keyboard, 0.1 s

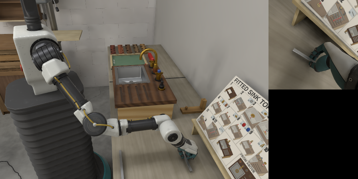R 254 769 606, 0 100 0, 99 0 16, 7, tips 15 36 124, 23 57 125, 7 58 125, -10 41 58, -21 41 52. Base. Camera 786, 0 54 84, 100 -1 0

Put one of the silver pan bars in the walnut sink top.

> r13 x7 ring -1 1 -1
